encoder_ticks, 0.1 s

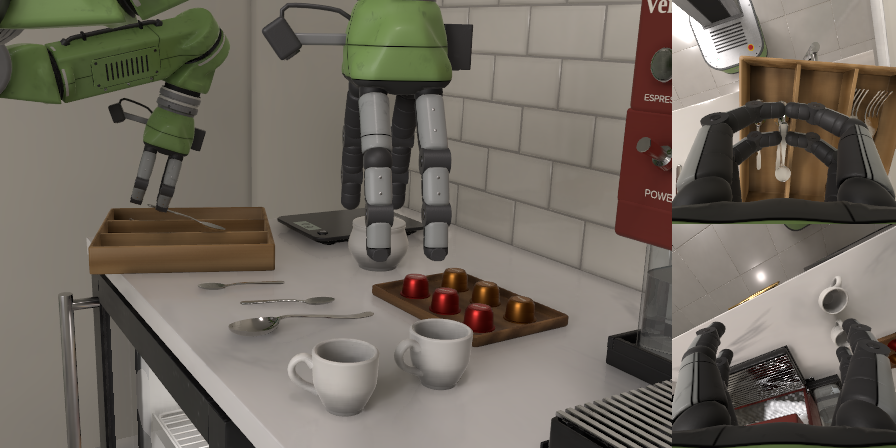R joints 24 12 90 13 116 153 25, 526 -399 212, 0 0 -100, 39 92 0, 126, tips 18 -74 147, 18 74 147, -18 74 147, -18 -74 147. L joints 4 16 59 27 69 -165 -39, 533 258 80, -29 8 -95, 31 95 -1, 0, tips 18 7 130, 18 -6 130, -18 -10 130, -18 10 130. Torso joints 787. Camera 219 -867 340, 48 85 -24, 87 -48 2
2326,2189,3071,2190,3370,3783,2329,126,18,-74,147,18,74,147,-18,74,147,-18,-74,147,2098,2229,2718,2361,2828,169,1601,0,18,7,130,18,-6,130,-18,-10,130,-18,10,130,787

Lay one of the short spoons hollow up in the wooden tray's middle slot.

2326,2189,3071,2190,3369,3783,2329,126,18,-74,147,18,74,147,-18,74,147,-18,-74,147,2151,2292,2625,2391,2788,169,1512,0,18,8,130,18,-5,128,-18,-7,129,-18,7,129,787
